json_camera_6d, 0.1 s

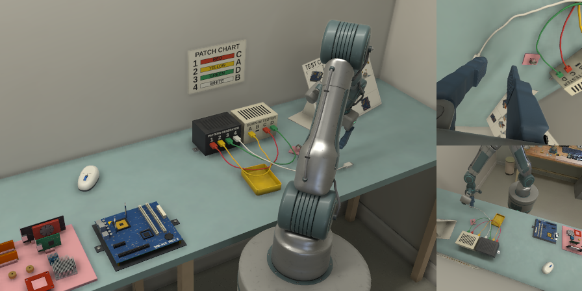R 378 -30 1801, -11 62 78, -78 -54 33, 42. Base. Camera 1909, 2 -83 -56
{"arm": {"position": [0.378, -0.030, 1.801], "rotation": [-0.621, 0.568, -0.540, -0.777, -0.539, 0.326], "gripper": 0.042}, "base": [0.000, 0.000, 0.000]}

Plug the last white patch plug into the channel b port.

{"arm": {"position": [0.417, 0.002, 1.813], "rotation": [-0.769, 0.408, -0.492, -0.627, -0.629, 0.460], "gripper": 0.042}, "base": [0.000, 0.000, 0.000]}
